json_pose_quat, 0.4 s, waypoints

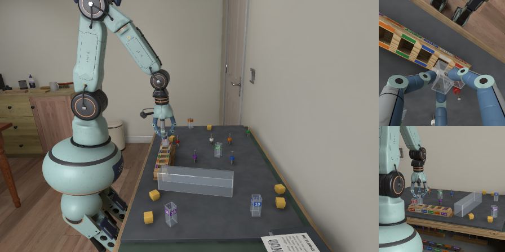R 275 22 113, 1 5 -100, -1 100 5, 24, tips 0 -18 145, 18 9 146, -19 9 146. Base. Camera 392 -961 529, 0 93 -36, 100 0 -2
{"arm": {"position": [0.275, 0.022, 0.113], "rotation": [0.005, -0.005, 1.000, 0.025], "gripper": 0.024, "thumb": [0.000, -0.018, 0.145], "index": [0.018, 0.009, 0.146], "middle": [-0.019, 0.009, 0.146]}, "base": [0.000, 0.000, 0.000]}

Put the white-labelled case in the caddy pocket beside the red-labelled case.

{"arm": {"position": [0.275, 0.021, 0.100], "rotation": [0.006, -0.003, 0.999, 0.032], "gripper": 0.009, "thumb": [0.000, -0.010, 0.142], "index": [0.005, 0.003, 0.140], "middle": [-0.005, 0.003, 0.140]}}
